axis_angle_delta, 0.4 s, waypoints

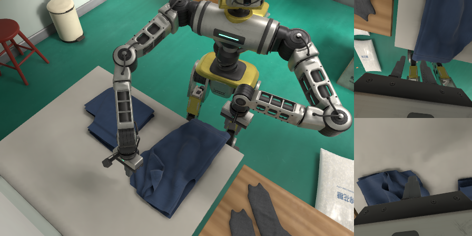R 606 -175 67, 21 3 -98, -19 -98 -7, 0. L 291 128 157, 1 0 -100, -20 -98 -1, 40. Base. Camera 904 156 1052, -52 -23 -82, -43 90 2

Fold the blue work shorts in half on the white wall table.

right position: 0.1 0.1 -0.4; rotation: -0.40 -0.91 0.12 0.2
base: 0.0 0.0 0.0
